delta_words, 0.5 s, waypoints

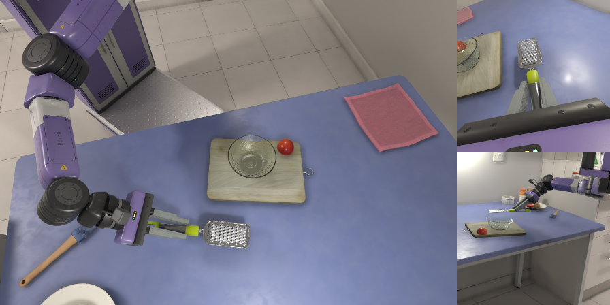R -113 642 123, 76 64 -7, -9 0 -100, 24. Camera 704, 1 89 46, 100 -1 0

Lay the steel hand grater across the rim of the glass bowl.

R right 71 up 52 away 155 cw 11 close 24
